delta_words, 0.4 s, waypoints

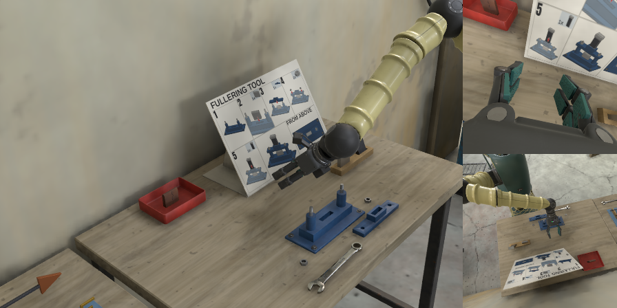R 118 888 1404, -52 70 49, 69 0 73, 70. Base. Camera 988, -3 50 86, 100 5 0

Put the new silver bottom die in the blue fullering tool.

R right 123 down 2 away 79 tipnear 1 tipright 1 close 3 B500500500
